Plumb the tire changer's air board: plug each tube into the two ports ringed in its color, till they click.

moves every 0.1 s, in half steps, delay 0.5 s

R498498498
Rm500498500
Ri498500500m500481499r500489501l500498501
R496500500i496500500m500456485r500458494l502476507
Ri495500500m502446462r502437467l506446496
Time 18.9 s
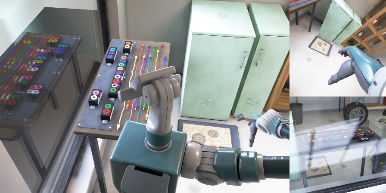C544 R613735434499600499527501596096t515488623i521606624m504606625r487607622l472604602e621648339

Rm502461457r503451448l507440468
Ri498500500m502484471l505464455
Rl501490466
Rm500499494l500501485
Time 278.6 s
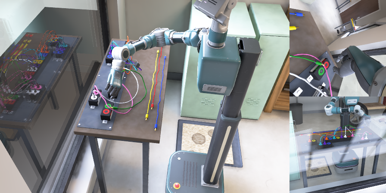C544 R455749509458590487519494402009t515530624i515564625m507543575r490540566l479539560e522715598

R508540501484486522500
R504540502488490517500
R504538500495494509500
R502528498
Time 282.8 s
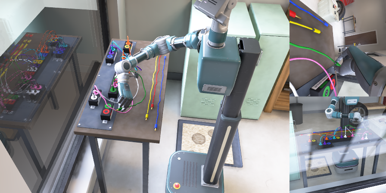C544 R468765500462585464560493421000t514536624i516557626m507544563r490542556l478541551e524725593

R509556487506494495500
R506554495
R502538498
R502520500
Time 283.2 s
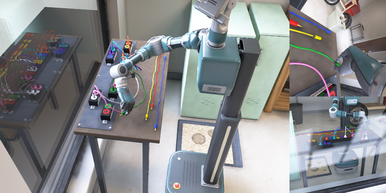C544 R473768495475593472572498431000t514536624i516557626m507545563r490543556l478542551e515721585

hold
R502500498
hold
hold
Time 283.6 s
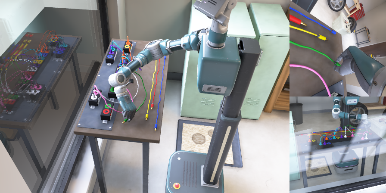C544 R475777492481595476576500436000t514536624i516557626m507545563r490543556l478542551e514724579

hold
hold
R502502498
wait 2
Rt501512496i502488496
Rt500501500i500499500
Rt500499500i500501500
Rt500499500i500502500
Rt501499500i500503500
Rt500499499i499504500
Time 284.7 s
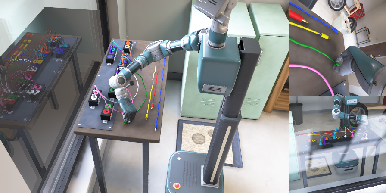C544 R475780492480595476576500435000t514535624i516557626m507545563r490543556l478542551e514725578

Rt501497499i499507500m500499504r500500503l501498502
Ri499507500r500499503l500499503
Rt500499500i499507500m499499508r500498507l500498505
Rl500499504
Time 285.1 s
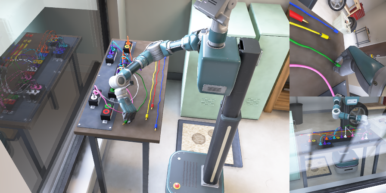C544 R475780492480595476576500435004t514532625i516558625m507545563r490543556l478542551e514725578

Rt500504500i500498500m500500506r500499506l501499505
Rt501509498i501490498m500500501r500500501l501500501
R502498498495498507500t502510498i502489498m500500497r500500497l501501498
R504496500483498516500m500500497r500500497
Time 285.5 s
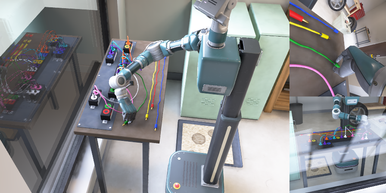C544 R475780492480595476576500435009t515530624i515562625m507544566r490542558l478541553e514725578

R504496502474498523500t500499500i500501500m500500497r500500497l501500498
R506500503470500525500m500500497r500500497l500500498
R504500502470500525500t500501500i500499500m500501498r500501498
R504502500470498525500e545526532
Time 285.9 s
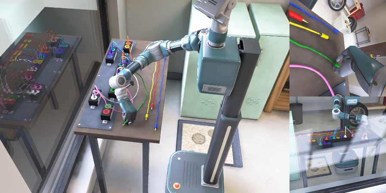C544 R475780492480595476576500435005t515533624i515562625m506543573r490540565l479539558e514725578

R504504500470498525500t499496501i499503501m500500506r500499506l500499505
R502506500470500525500r500499506
R504504500478500518500m500500505
R502502500489500509500
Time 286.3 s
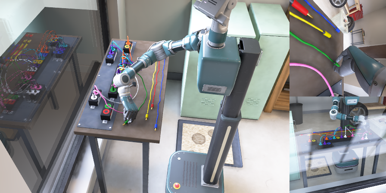C544 R475779492468587462577500436003t516534623i516561624m506543568r490541561l479540555e521729585

Rt500499500m500500501l501500501
hold
hold
hold
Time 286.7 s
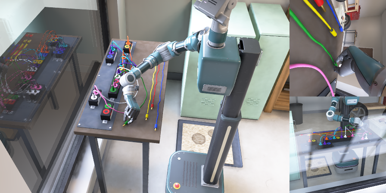C544 R475779492455571445577500436006t515532624i515563625m507543572r490540565l478539558e531735590

R500504498500492502500
R496508498500488502500
R496510496500490500500
R498512496
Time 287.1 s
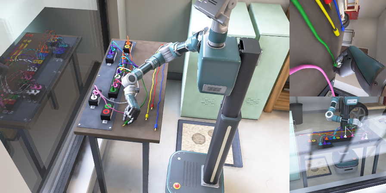C544 R475779492452566442577500436008t515530624i515563625m507543574r490540566l479539560e533737591

hold
R502510498
hold
hold
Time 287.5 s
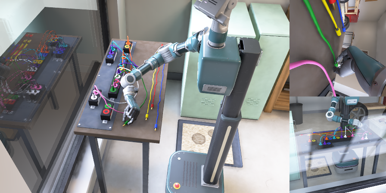C544 R474781492455565439580500441009t515530624i515563625m507543574r490540566l479539560e532737590

Rt500505500i500496500
hold
Rt501505500
Rt501504500i501495500
Rt501502500i501495500
Rt501504499i501495499
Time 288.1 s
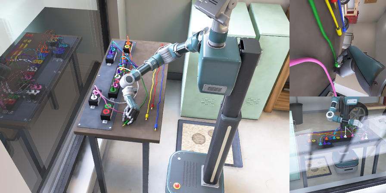C544 R474781491455565438581500441008t514530624i515563625m507543574r490540566l479539560e532738588

Rt502515495i503485494m500500498r500500498l500500498
Rt503524490i505476489m500500497r500500497
Rt503526488i505472487m500500497r500500497l501500497
Rt503525489m500500497r500500497
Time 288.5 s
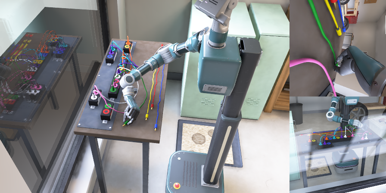C544 R474781491456565438581500441003t515535625i515561626m507543574r490540566l479539560e532738588

Rm500500497r500500497l501501498
Rm500500497r500500497l500500498
Rm500500497r500500497l500500498
R500506500
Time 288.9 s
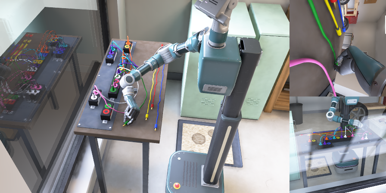C544 R474781491456565438581499442000t515537624i515560625m507544572r490540564l479539558e532738588

R502498498500500500500m500500497r500501497l500501498
R502480498502502500500
R504454496504506500500i504472487m500500497l500501498
R504434496510516495500t502517493i502479491m500501498r499501499e484462524
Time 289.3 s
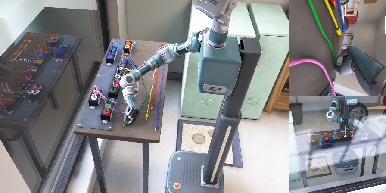C544 R474780491456565438581499442000t515538624i516560625m507544568r490540561l479540555e532738588

R503434494517532486500t502510497i501486495m500501498l500501499
R503438492520544480500r500501499l500501499
R503442490520548476500i502487496r500502499
R501444492517548472500t501512496
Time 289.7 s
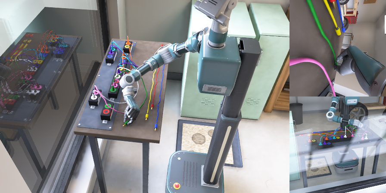C544 R474779491456565438581499441000t515538624i517560626m507544565r490541557l479540553e532738589

R499448492515548470500
R499450494513548471500
R498452496511548469500
R496454498509548469500
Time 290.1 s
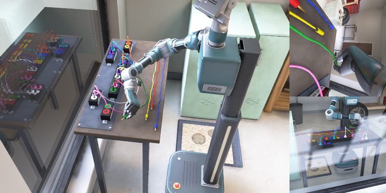C544 R474767491451574454568500427001t515536624i516559625m507545563r490542556l478542551e528729593

R494456499507548467500
R492458503505548467500
R488458505501548468500
R487462511497548468500
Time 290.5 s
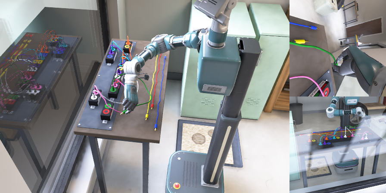C544 R474757491456587479540499409001t515536624i516559625m507545562r490543556l478542551e521721592

R483466516495548466500e492480503
R480472522493548467500
R476476524491548469500
R477482528487548471500
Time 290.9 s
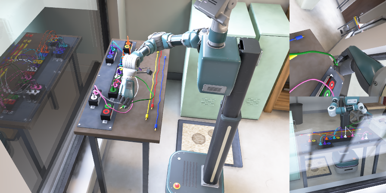C544 R473748492473596497508499400001t515536624i516559625m507545562r490543556l478542551e516716589

R475488533485548471500
R475494535483546473500
R473498535482546476500
R473504535478548478500
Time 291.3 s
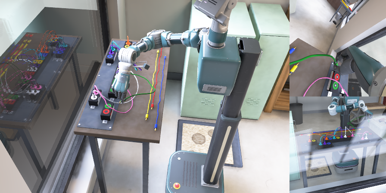C544 R470741495495600499474498403001t515536624i516559625m507545562r490543556l478542551e514712590

R473508537476548478500
R474514539474548480500
R476520539472546483500
R481530534473548487500
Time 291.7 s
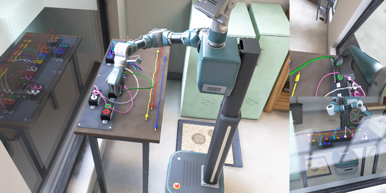C544 R466739502514598487443497418001t515536624i516559625m507545562r490543556l478542551e517713593

R487542527471548489500e553534525
R492554517473542491500t501514495i503486495
R497564508477532494500t500513496i502488496
R500564502486520497500
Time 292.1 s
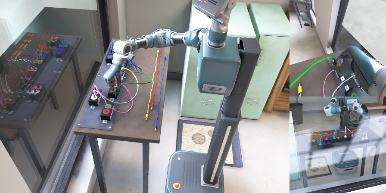C544 R460740509521591465419497442001t515536624i516559625m507545562r490543556l478542551e524717598

R502558500t501512496
R494542497
R483528494
R473514495
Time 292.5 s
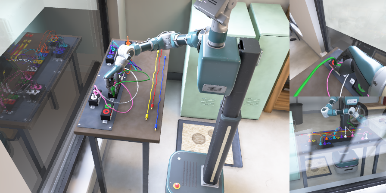C544 R456748514514580442404496472001t515536624i516559625m507545562r490543556l478542551e534724603

R471506495
R475502494502502500500
R482502496
R485500495
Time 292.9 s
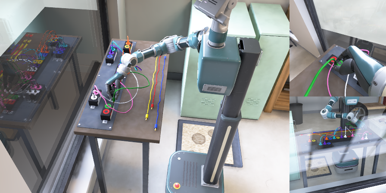C544 R456759514510576436402496481001t514536624i516559625m507545562r490543556l478542551e539731602

R490500497500500500500
R496498496
hold
hold
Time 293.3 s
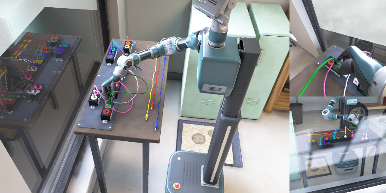C544 R450761514509577436402496481001t514536624i516559625m507545562r490543556l478542551e535731599

hold
hold
hold
hold
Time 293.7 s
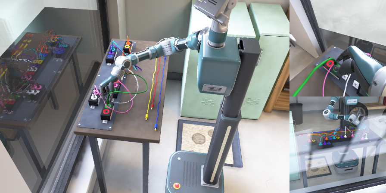C544 R447762513509577436402496481001t514536624i516559625m507545562r490543556l478542551e534731597

hold
hold
hold
hold
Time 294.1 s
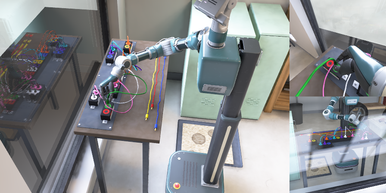C544 R447762513509577436402496481001t514536624i516559625m507545562r490543556l478542551e534731597

hold
R500502500497500492500
R498506502494500482500
R498506500494500484500
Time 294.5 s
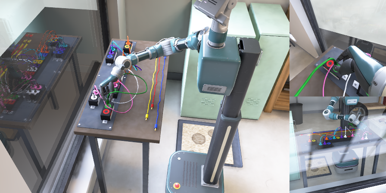C544 R447762513509577436402496481001t514536624i516559625m507545562r490543556l478542551e534731597

R500506498
R500504496
R500504498
R502504498
R502504498
R502504496
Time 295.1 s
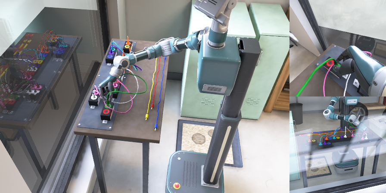C544 R447763514516574434402504481001t514536624i516559625m507545562r490543556l478542551e532731596

R500504496
R502504496
R502504498
hold
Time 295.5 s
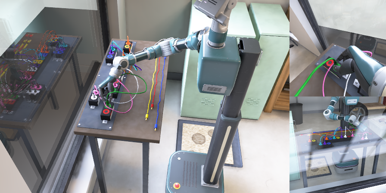C544 R447764514516574434402504481001t514536624i516559625m507545562r490543556l478542551e532731596

R502504498
R504506498
R504506498t502515495i503486495
R502508498t502517494i503483494
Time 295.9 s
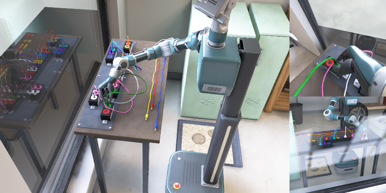C544 R447764514516574434402504481001t514536624i516559625m507545562r490543556l478542551e532732596

R502510498t502520492i503480492
R502510498t502523491i503478491
R502500498500500500500t502527488i504475488
Rt503528488i505473488
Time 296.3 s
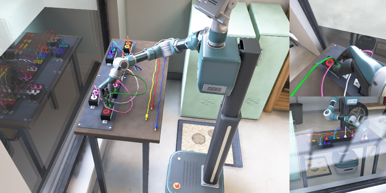C544 R447765514516573434402504481001t515536624i516559625m507545562r490543556l478542551e532732596

hold
hold
hold
hold
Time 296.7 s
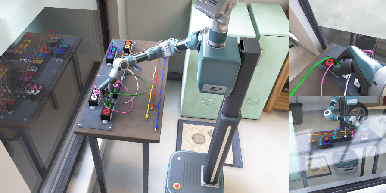C544 R447765514515573434402504481001t516536624i516559625m507545562r490543556l478542551e532732595

R504504498
R506508497t505537480i508464479
R506514499t505539478i508462477
R506520499t505540478
R506528499502500498500
